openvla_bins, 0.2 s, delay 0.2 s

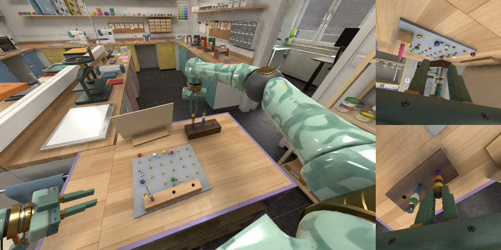R 30 -76 666, -1 77 64, -100 -7 7, 13. L -312 235 403, 63 9 77, -64 -50 58, 30. Base. Head -25 41. Camera 552, 0 -76 -65

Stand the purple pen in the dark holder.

128 129 129 128 128 128 0 128 128 128 128 128 128 71 128 128 128 128 128
